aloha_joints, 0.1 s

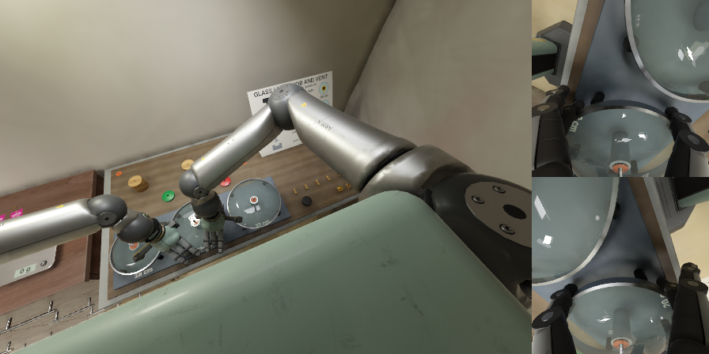R joints 80 0 -114 101 -64 -17 34, 356 72 45, 3 8 -100, -91 41 0, 116, tips 0 -72 143, 23 89 140, 0 61 148, -23 86 141. L joints 79 52 -116 123 -58 -24 -3, 360 217 44, 3 -7 -100, 93 37 0, 118, tips 0 75 143, 23 -78 145, 0 -61 148, -23 -88 140. Torso joints 816. Base. Camera 115 -25 729, 47 -20 -86, -38 -92 0
[1.382, 0.905, -2.026, 2.150, -1.019, -0.420, -0.058, 0.93, 0.000, 0.075, 0.143, 0.023, -0.078, 0.145, 0.000, -0.061, 0.148, -0.023, -0.088, 0.140, 1.395, 0.000, -1.984, 1.766, -1.123, -0.299, 0.589, 0.92, 0.000, -0.072, 0.143, 0.023, 0.089, 0.140, 0.000, 0.061, 0.148, -0.023, 0.086, 0.141, 0.816, 0.000, 0.000, 0.000]

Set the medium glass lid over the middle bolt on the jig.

[1.383, 0.905, -2.026, 2.154, -1.017, -0.423, -0.072, 0.81, 0.000, 0.059, 0.148, 0.023, -0.078, 0.145, 0.000, -0.051, 0.150, -0.023, -0.081, 0.144, 1.399, -0.005, -1.984, 1.773, -1.124, -0.305, 0.588, 0.73, 0.000, -0.057, 0.147, 0.023, 0.090, 0.140, 0.000, 0.052, 0.150, -0.023, 0.080, 0.144, 0.816, 0.000, 0.000, 0.000]
